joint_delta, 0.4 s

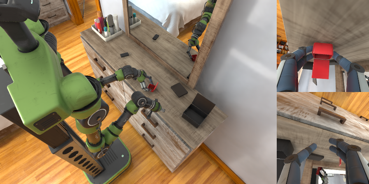R joints -5 -15 134 -32 -82 -108, 459 -233 1055, 40 14 -91, -42 91 -4, 32, tips 0 -25 145, 12 24 147, -12 24 147. L joints -24 3 101 -13 -53 -111, 571 -43 999, 27 -58 -77, 90 44 -2, 45, tips 0 30 145, 12 -32 147, -12 -32 147. Torso joints 753. Camera 46 -589 2055, 33 45 -83, 78 -63 -2

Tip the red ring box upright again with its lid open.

Rt500500500i500500500m500500500 L465561499440273741485t500487497i500511498m500511498
